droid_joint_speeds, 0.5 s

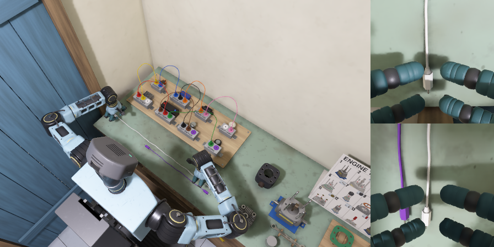R joints 49 43 -65 118 60 -102 63, 388 -153 42, 0 -7 -100, 100 5 0, 13, tips 19 -14 109, 19 14 109, -19 14 109, -19 -15 109. L joints -8 80 -3 103 74 -82 11, 394 481 43, 1 7 -100, -100 5 0, 13, tips 19 14 109, 19 -15 109, -19 -15 109, -19 14 109. Torso joints 697. Base. Camera -46 -428 1408, 40 34 -85, 61 -79 -3

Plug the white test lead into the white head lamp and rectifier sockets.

[-0.09, 0.04, -0.03, -0.02, -0.08, 0.09, 0.03, 0.89, 0.000, 0.000, 0.000, 0.000, 0.000, 0.000, 0.000, 0.000, 0.000, 0.000, 0.000, 0.000, 0.19, -0.16, -0.20, -0.04, -0.16, -0.02, 0.01, 0.88, 0.000, 0.000, 0.000, 0.000, 0.000, 0.000, 0.000, 0.000, 0.000, 0.000, 0.000, 0.000, 0.000, 0.000, 0.000, 0.000]
